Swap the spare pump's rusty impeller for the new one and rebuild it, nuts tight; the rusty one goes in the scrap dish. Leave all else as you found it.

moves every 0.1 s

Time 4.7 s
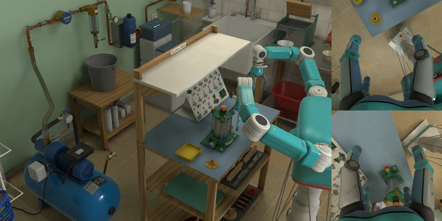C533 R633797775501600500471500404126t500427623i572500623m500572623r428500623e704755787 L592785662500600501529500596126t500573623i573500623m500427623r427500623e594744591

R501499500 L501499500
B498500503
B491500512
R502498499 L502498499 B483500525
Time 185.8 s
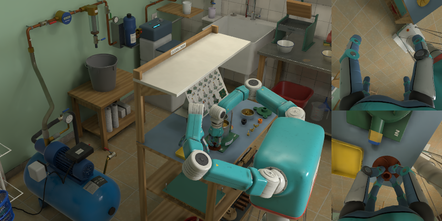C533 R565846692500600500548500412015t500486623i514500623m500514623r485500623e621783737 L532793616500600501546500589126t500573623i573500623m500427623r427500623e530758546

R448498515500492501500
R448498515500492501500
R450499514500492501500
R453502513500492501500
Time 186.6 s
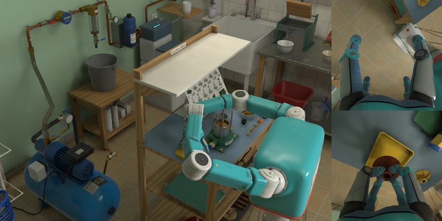C533 R532852700500600500563500422015t500486623i514500623m500514623r485500623e602790718 L532793616500600501546500589126t500573623i573500623m500427623r427500623e530758546

hold
R501499499
R501504500500500501500
R502510500
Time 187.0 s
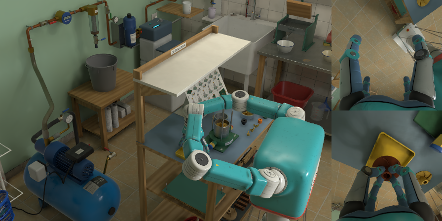C533 R532853700499600500563500422015t500486623i514500623m500514623r485500623e602790719 L532793616500600501546500589126t500573623i573500623m500427623r427500623e530758546

R503519500500500501500
R502525500i482499489m499482489r520499488
R501522500500500501500i482499489m499482489r520499488
R501514499i482499490m499482490r520499489
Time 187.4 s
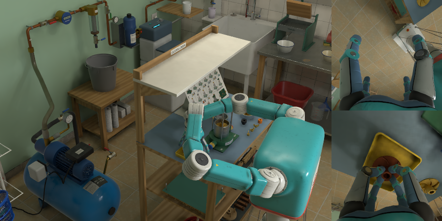C533 R532863700498600499563501422015t500486623i514500623m500514622r485500623e602795719 L532793616500600501546500589126t500573623i573500623m500427623r427500623e530758546

R501506499i482499490m499482490r520499489
Ri482499490m499482490r520499489
Ri482499489m499482490r520499488
Ri482499489m499482490r520499488
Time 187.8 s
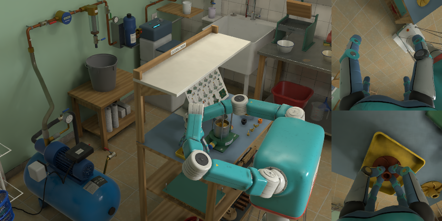C533 R532865700498600500563501422015t500486623i514500623m500514622r485500623e602797718 L532793616500600501546500589126t500573623i573500623m500427623r427500623e530758546

Ri482499489m499482490r520499488
R501499500i482498490m499482490r520499489
R501500500i482498490m499482490r520498489
R501501500i482498490m499482490r520498489
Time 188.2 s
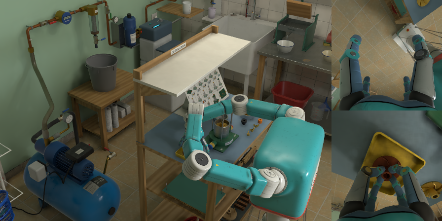C533 R532865700498600500563501422015t500486623i514500623m500514622r485500623e602797719 L532793616500600501546500589126t500573623i573500623m500427623r427500623e530758546

R501501499i482498489m499482490r520498488
R501501499i482498489m499482490r520498488
R501501499i482498489m499482490r520498488
Ri482498490m499482490r520498489
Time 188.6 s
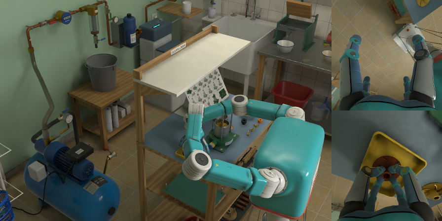C533 R532866700498600500563501422015t500486623i514500623m500514622r486500623e602797718 L532793616500600501546500589126t500573623i573500623m500427623r427500623e530758546

Ri482498490m499482490r519498489
Ri482498490m499482490r520498489
R501498500i482498490m499482490r520498489
Ri482498490m499482490r520498489
